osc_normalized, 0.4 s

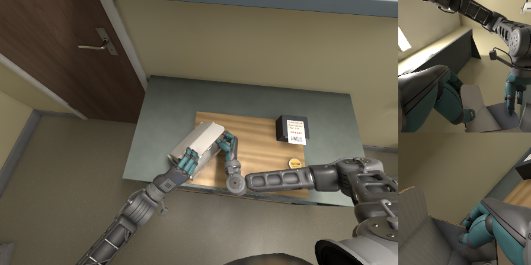R 434 -182 135, 89 42 -18, 42 -91 -1, 0, tips 15 40 124, 23 52 126, 6 52 125, -10 43 56. L 355 -38 240, 69 -63 -35, 21 64 -74, 34, tips 18 -23 124, 20 -73 125, 4 -71 125, -13 -71 122. Base. Camera 213 -20 815, 34 -13 -93, -36 -93 0

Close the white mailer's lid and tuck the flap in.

[0.000, 0.000, 0.000, 0.000, 0.000, 0.000, 1.00, 0.000, 0.000, 0.000, 0.000, 0.000, 0.000, 0.000, 0.000, 0.000, 0.000, 0.000, 0.000, -0.018, -0.009, -0.041, 0.127, -0.240, 0.008, 0.34, -0.009, 0.003, 0.001, 0.002, 0.016, 0.000, 0.000, 0.000, 0.000, 0.000, 0.000, 0.000, 0.000, 0.000, 0.000]
